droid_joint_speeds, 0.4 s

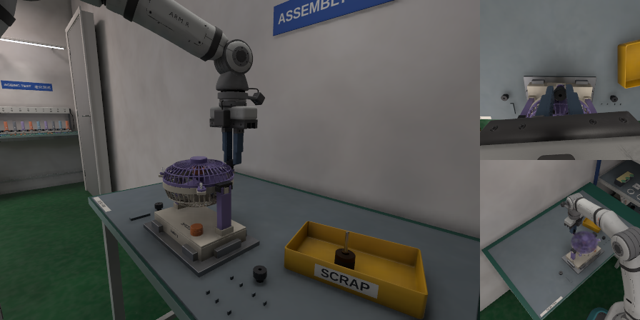R joints 29 27 85 0 68 -20, 559 -279 170, -1 0 -100, -16 -99 0, 20. Torso joints 372. Base. Camera 98 -593 275, 83 53 -19, 54 -84 1

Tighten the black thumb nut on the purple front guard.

[0.01, 0.00, -0.01, -0.02, 0.01, 2.06, 0.68, 0.000, 0.000, 0.000, 0.000]
